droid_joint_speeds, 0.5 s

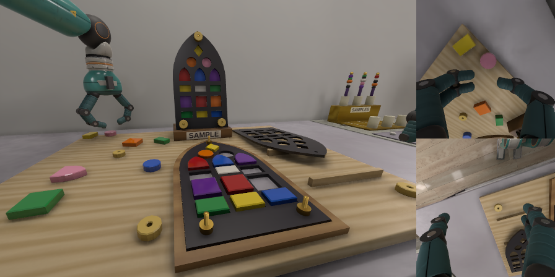R joints 135 100 -109 132 -76 78 145, 375 -299 931, 0 0 -100, 0 100 0, 126, tips 0 -75 146, 12 74 147, -12 74 147. L joints 118 62 -106 65 -66 75 -9, 624 309 871, -2 -1 -100, 85 -53 -1, 35, tips 0 27 130, 12 -25 131, -12 -25 131. Torso joints 408. Base. Camera 192 5 980, 95 5 -31, 6 -100 0

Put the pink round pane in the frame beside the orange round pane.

[0.00, 0.00, 0.00, 0.00, 0.00, 0.00, 0.00, 0.00, 0.000, 0.000, 0.000, 0.000, 0.000, 0.000, 0.000, 0.000, 0.000, -0.09, -0.05, 0.02, -0.21, 0.03, 0.00, -0.10, 0.72, 0.000, 0.000, 0.000, 0.000, 0.000, 0.000, 0.000, 0.000, 0.000, 0.000, 0.000, 0.000, 0.000]
